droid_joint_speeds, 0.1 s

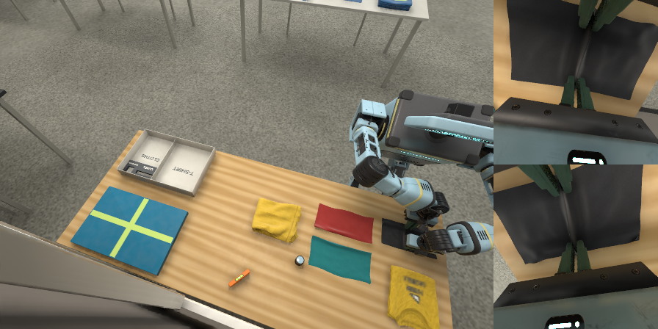R joints 139 3 -108 104 93 -70 100, 427 54 16, 13 1 -99, -1 -100 -1, 7. L joints 121 17 -91 84 95 -92 -114, 524 54 15, -14 1 -99, 1 100 1, 7. Torso joints 310. Base. Camera 1008 -519 1136, -51 -19 -84, -32 95 -2

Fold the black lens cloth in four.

[0.08, 0.01, 0.10, 0.00, 0.10, -0.08, -0.03, 0.94, 0.07, 0.00, 0.06, 0.02, 0.05, -0.08, 0.03, 0.93, 0.000, 0.000, 0.000, 0.00]
